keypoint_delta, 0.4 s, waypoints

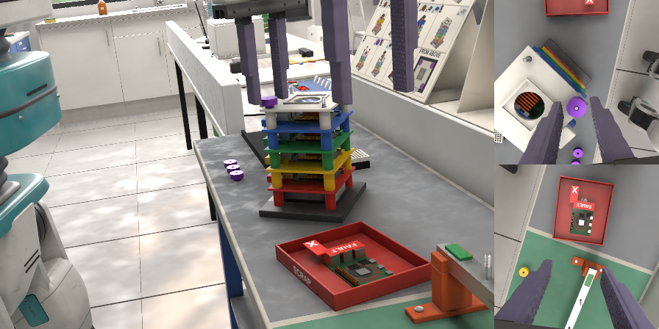R 118 130 631, 0 100 0, 92 0 38, 64. L 12 183 913, 0 100 0, -88 0 -48, 36. Base. Camera 379, -3 30 95, 99 11 0

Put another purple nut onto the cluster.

R499500501501501498501500499 L484469545516500482486500517 B500500500
